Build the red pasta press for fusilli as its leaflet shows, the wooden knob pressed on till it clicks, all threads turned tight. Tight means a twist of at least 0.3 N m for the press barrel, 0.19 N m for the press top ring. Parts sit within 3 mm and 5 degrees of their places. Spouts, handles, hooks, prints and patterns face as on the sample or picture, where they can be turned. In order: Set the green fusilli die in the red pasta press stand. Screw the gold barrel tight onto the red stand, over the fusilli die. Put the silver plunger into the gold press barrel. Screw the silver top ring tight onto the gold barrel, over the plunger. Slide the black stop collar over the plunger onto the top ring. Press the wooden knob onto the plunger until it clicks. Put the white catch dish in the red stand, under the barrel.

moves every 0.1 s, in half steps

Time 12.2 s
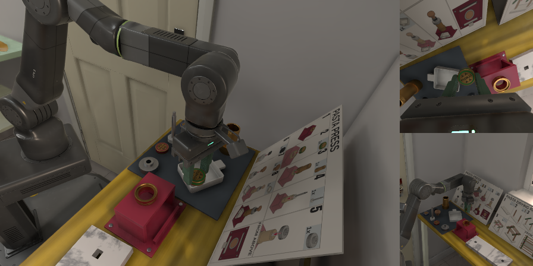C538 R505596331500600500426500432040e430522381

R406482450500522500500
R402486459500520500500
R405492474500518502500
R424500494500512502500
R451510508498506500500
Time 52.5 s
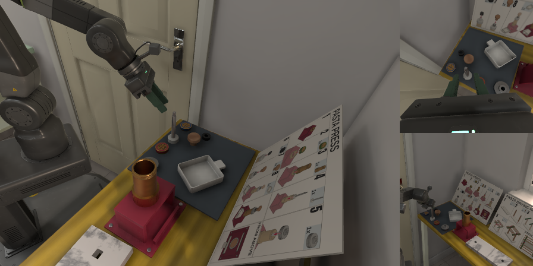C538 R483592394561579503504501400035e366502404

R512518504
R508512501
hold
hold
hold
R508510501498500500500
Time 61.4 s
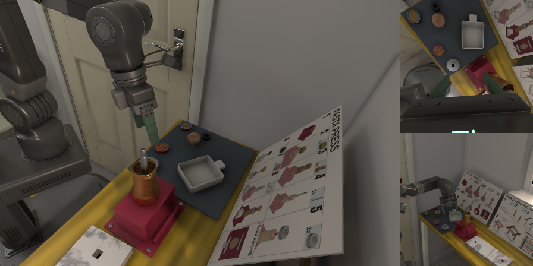C538 R477587354521598493556483419079e387503400

R494548528500466514500
R497550526500466514500
R495552524500466514500
R495554520500466514500
R494556515500468514500
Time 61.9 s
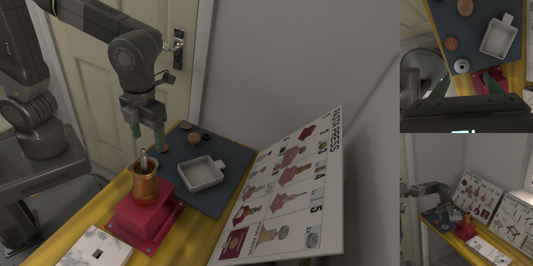C538 R476601360508600498581492442079e395505398

R494556513502468514500
R495546509503474510500
R498536504501484506500
R498528502
R498522502500498500500
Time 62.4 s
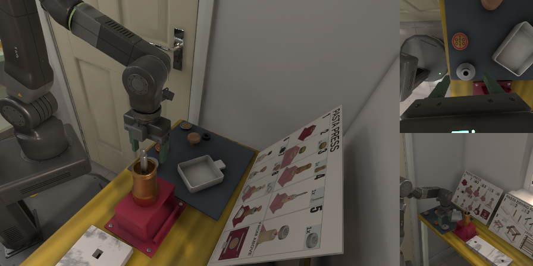C538 R476613362500600500591500459079e404507397

R498512502500500500500
hold
hold
hold
R498508500
R496520499
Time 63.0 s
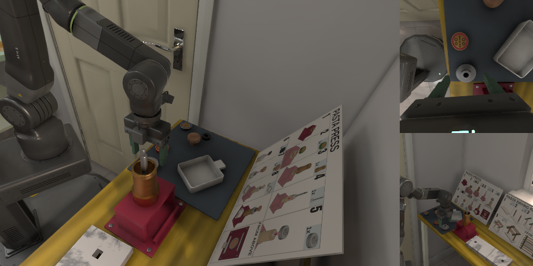C538 R475615362500600500591500459079e405508396

R496532499
R498538500
R498532500
R498520502
R498510502
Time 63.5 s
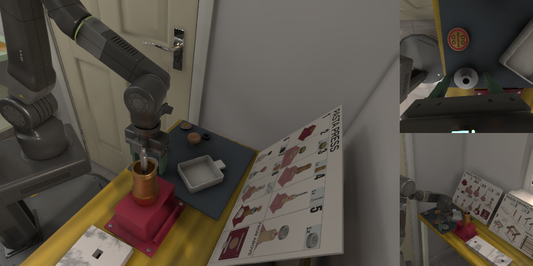C538 R475624362500600500591500459079e409509395

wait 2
R498498502500500500460
R498498502500500500460
R500498502500500500460
R500500500
hold
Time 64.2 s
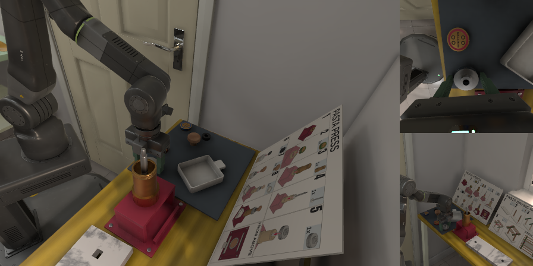C538 R475624362500600500591500459055e410509395

R498498502500500500460
R498498502500500500490
R498498502500500498490
R498496500500500498490
R498482500500498500500
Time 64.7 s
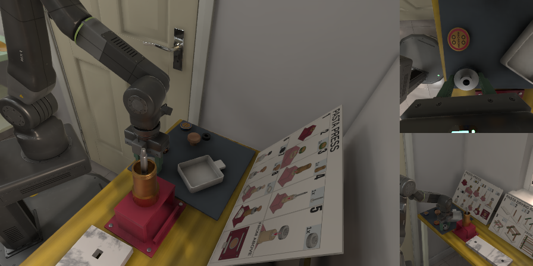C538 R475624362500600501591500459055e409509395

R500466500500494500500
R500448500498482500500
R500434498498470500500
R499428494500464500500
R500426488500462500500
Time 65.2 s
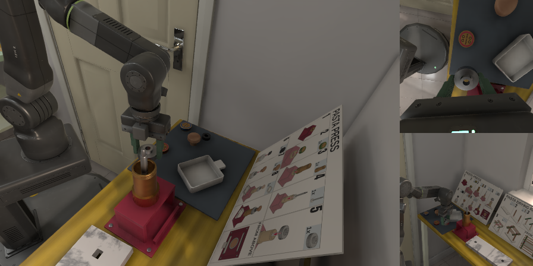C538 R475608360500600500598500481055e402507397

R502426482500462500500
R503424478500462500500
R504424472500462500500
R504424468500462500500
R505424462500462500500
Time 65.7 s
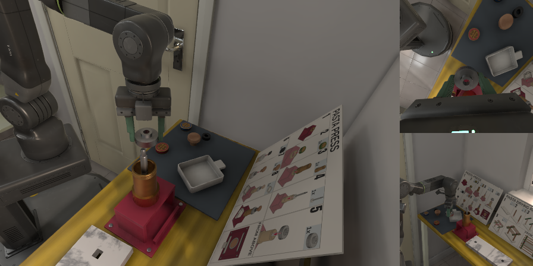C538 R477588353500600500598500518055e398506396

R503426458500462500500
R506428452500462500500
R507432446500462500500
R510436439500462500500
R510440435498462500500
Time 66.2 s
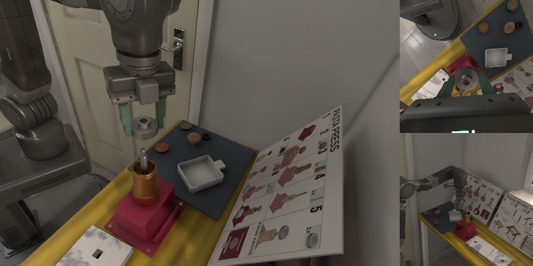C538 R479570338500600500586500552055e402507391

R509452429498462500500
R509468431500466500500
R506494450500474500500
R503516474500482500500
R499524492
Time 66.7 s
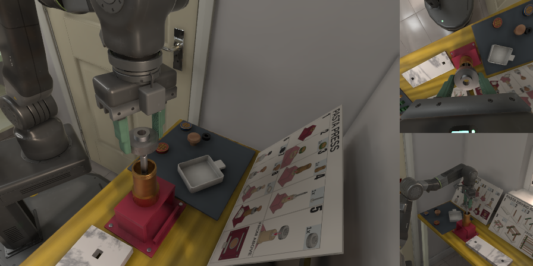C538 R481567324500600500570500571055e409511383

R498524500
R498512502
hold
hold
R499506504498498500500
R501516504
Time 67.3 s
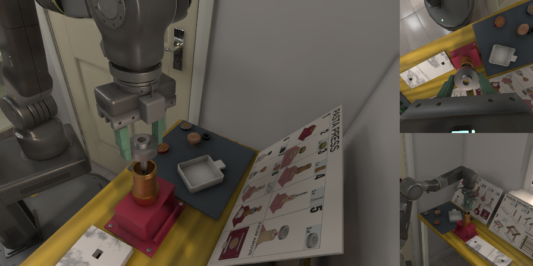C538 R481571324500600500570500571055e409511384

R502524502
R498526502
R498528502
R498528502
R500526502
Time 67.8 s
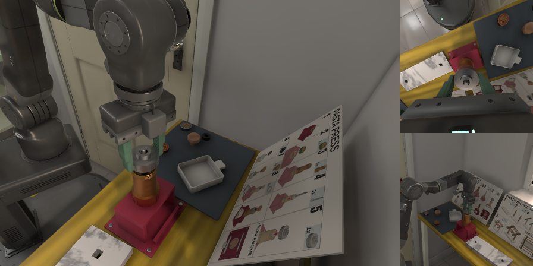C538 R481578325500600500570500572055e410511383

R498522502
R498516502
R498512502500508500500
R499508504502546498500
R499504504500586498500
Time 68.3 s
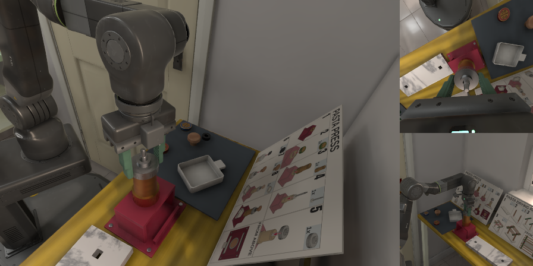C538 R481582324500600499579501561055e410511383

R499504504500606498500
R499504504500610498500
R499504504500610498500
R499504504500610498500
R499504504500612498500
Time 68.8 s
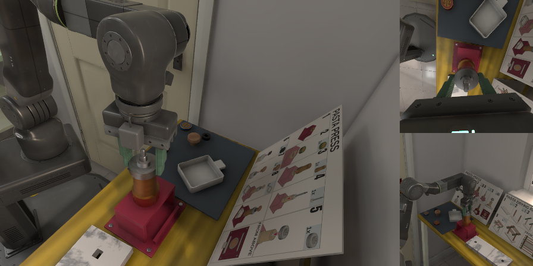C538 R481583324499600500594501466055e410512383

R499504504500612498500
R499502504500610498500
R499502504498610498500
R499502504498612498500
R499502504498612498500
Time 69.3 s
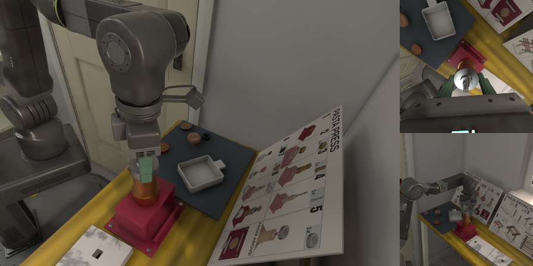C538 R481583324499600501519501402055e410512383

R499502504498610498500
R499502504498610500500
R499502504498610500500
R499502504498612500500
R499502504500612502500
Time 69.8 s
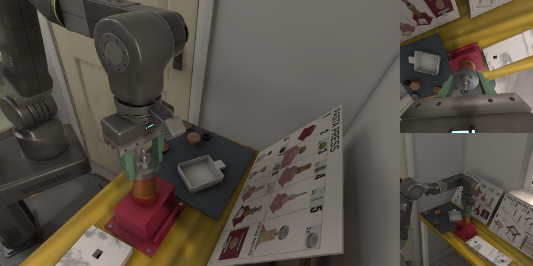C538 R481583324501600500426501433055e410511383

R499502504500610502500
R499500504500610500500
R499500504500610500500
R499500504500610500500
R499500504500612500500
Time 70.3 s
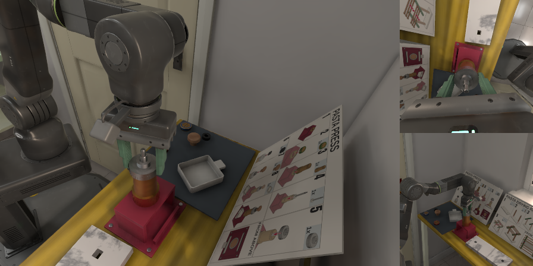C538 R481583324500600500404501529055e410511383

R499500504500612500500
R499500504500610500500
R499500504502610500500
R499500504500612500500
R499500504500610500500
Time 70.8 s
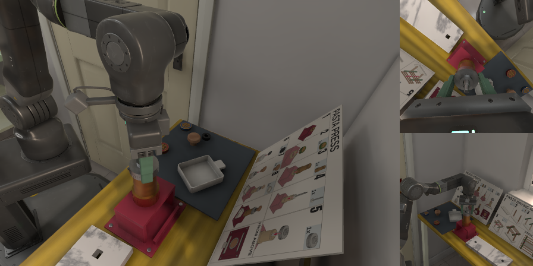C538 R481583324500600499476501597055e410511383

R499500504500602498500
R499500504500564498500
R499498504500524500500
hold
hold
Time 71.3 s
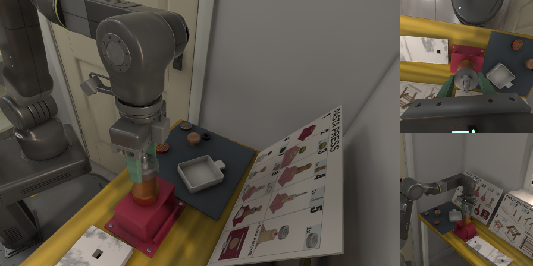C538 R481583324500600499525501597055e410512383

R499500504500500500510
hold
hold
hold
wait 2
R500498500500492500500
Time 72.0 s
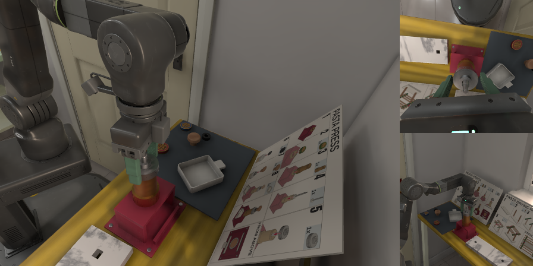C538 R481583325500600499525501597065e410512383

R500498500500452500500
R498500502500412500500
R498500502500392500500
R498498502500388500500
R500498502500388500500
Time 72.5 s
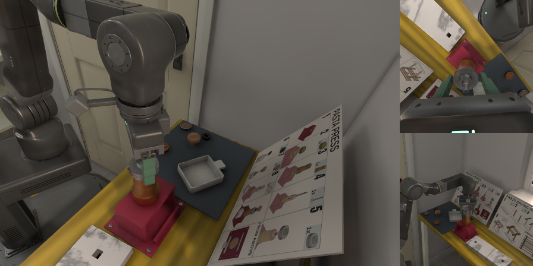C538 R481583325500600499451500587065e410511383

R498498502500390500500
R498498502500390500500
R498500500500388500500
R500500500500388502500
R500498502500388502500
